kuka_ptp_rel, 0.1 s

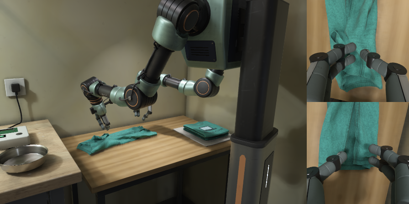R joints 17 -8 82 10 -86 4, 556 -108 107, 21 31 -93, 98 -7 19, 36, tips 0 -27 146, 12 26 147, -12 26 147. L joints 26 -3 68 18 -91 -12, 569 133 103, 5 -35 -93, -97 22 -13, 6, tips 0 12 146, 12 -11 146, -12 -11 146. Torso joints 813. Base. Camera -364 858 520, 63 -74 -24, -76 -65 1

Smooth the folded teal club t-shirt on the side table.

R: PTP_REL {A1 1.13, A2 0.18, A3 -2.31, A4 2.24, A5 1.01, A6 -0.10}
R: GRIP(39.6)
L: PTP_REL {A1 0.07, A2 -0.12, A3 -0.70, A4 -0.34, A5 0.87, A6 0.15}
L: GRIP(5.9)
